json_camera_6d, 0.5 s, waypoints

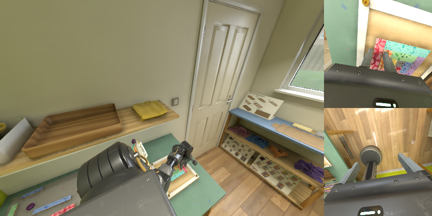R 492 414 65, 0 88 47, 49 41 -77, 110. L 169 463 855, 0 88 47, -86 24 -44, 31. Base. Head 61 28. Camera 850, 0 -88 -47
{"right": {"position": [0.492, 0.414, 0.065], "rotation": [0.874, -0.228, 0.429, 0.486, 0.410, -0.772], "gripper": 0.110}, "left": {"position": [0.169, 0.463, 0.855], "rotation": [0.502, 0.410, -0.762, -0.865, 0.235, -0.444], "gripper": 0.031}, "base": [0.000, 0.000, 0.000], "head": [1.063, 0.488]}

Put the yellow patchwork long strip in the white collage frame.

{"right": {"position": [0.492, 0.414, 0.065], "rotation": [0.874, -0.229, 0.429, 0.486, 0.409, -0.772], "gripper": 0.110}, "left": {"position": [0.165, 0.455, 0.824], "rotation": [0.525, 0.403, -0.749, -0.851, 0.245, -0.464], "gripper": 0.031}, "base": [0.000, 0.000, 0.000], "head": [1.061, 0.490]}
